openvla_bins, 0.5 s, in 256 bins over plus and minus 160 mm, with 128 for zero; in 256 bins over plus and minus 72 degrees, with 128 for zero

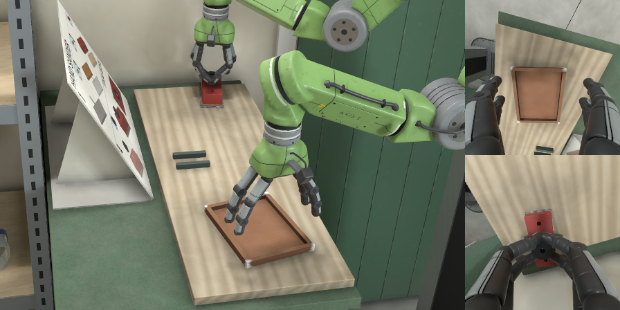R -49 -189 1843, -7 85 52, -100 -9 2, 0, tips 19 -4 145, 18 3 145, -18 18 146, -18 -17 146. L 71 99 1326, -6 85 52, -90 18 -40, 126, tips 18 74 147, 18 -74 147, -18 -74 147, -18 74 147. Base. Camera 870, 6 -85 -52

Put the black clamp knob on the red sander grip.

128 127 128 124 180 160 5 128 114 131 128 145 134 128 141 133 128 115 133 128 128 128 128 128 128 255 128 128 128 128 128 128 128 128 128 128 128 128 128 128 128
